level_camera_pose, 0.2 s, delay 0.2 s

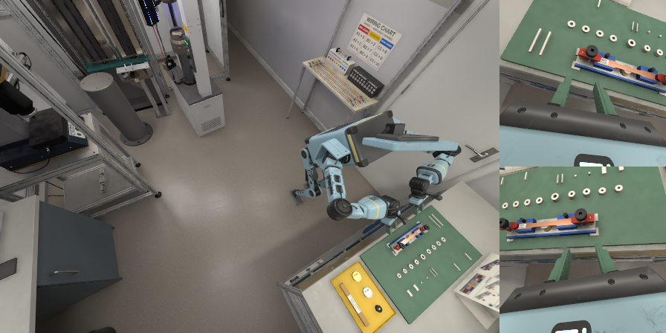R 902 1070 199, 42 74 -53, -80 2 -61, 45. L 1122 1069 311, 37 73 -57, -85 1 -53, 42. Base. Camera 1997, 4 87 49, 100 -5 0
R726768300542574447420502439045 L780767328537573443415501447042 B500500500

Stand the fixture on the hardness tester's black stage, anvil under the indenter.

R733767287552557436423499437045 L786767314544557431416500446045
